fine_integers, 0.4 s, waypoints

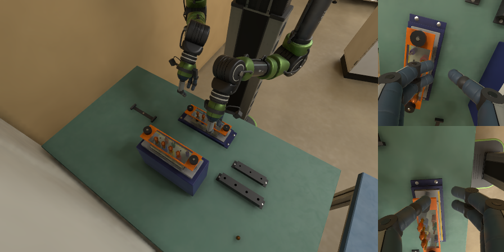R 357 -83 128, 0 0 -100, -100 -2 0, 30, tips 0 -24 146, 12 23 146, -12 23 147. L 452 102 127, -3 0 -100, 99 12 -3, 21, tips 0 19 146, 12 -19 147, -12 -19 147. Base. Camera 825 255 763, -43 -31 -85, -56 83 -2
35719,-8344,12767,-22442,21970,42,2998,0,-2386,14556,1151,2342,14620,-1152,2301,14679,45152,10202,12719,-20655,-23414,263,2099,0,1939,14571,1152,-1879,14676,-1151,-1861,14667,0,0,0

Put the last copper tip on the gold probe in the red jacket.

35766,-8342,12754,-22444,21971,38,3018,0,-2394,14552,1151,2389,14618,-1152,2370,14677,56277,22268,9991,-18527,-25283,55,2145,0,1948,14567,1152,-1864,14681,-1152,-1884,14670,-4,4,4
